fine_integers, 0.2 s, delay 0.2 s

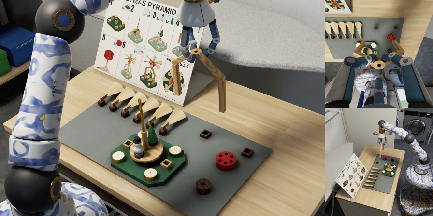R 536 -154 338, 0 -1 -100, -65 -76 1, 22, tips 0 -16 145, 15 8 145, -20 12 146. Base. Camera -375 -594 959, 67 41 -61, 47 -88 -8
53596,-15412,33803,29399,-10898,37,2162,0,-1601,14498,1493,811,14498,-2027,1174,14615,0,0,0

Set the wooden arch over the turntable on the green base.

49411,-8292,37454,29296,-11005,-222,693,0,-376,13846,-162,0,13551,15,-13,13510,-7,-15,0
